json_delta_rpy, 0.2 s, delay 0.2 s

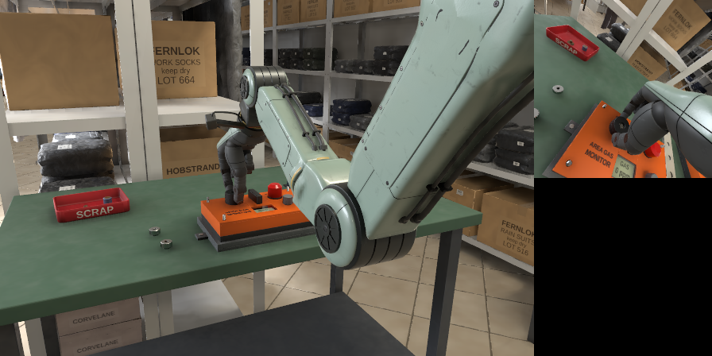R 732 49 81, 0 0 -100, 100 6 0, 18, tips 20 30 148, 20 81 150, 8 54 76, -13 52 67. Base. Camera -111 281 367, 90 -33 -28, -34 -94 0

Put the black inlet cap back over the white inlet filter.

{"arm": {"position": {"x": 0.1, "y": 0.0, "z": -5.6}, "grip": 0.02, "thumb": {"thumb_x": 3.0, "thumb_y": 20.0, "thumb_z": -12.0}, "index": {"index_x": 5.0, "index_y": -18.2, "index_z": -12.1}}}
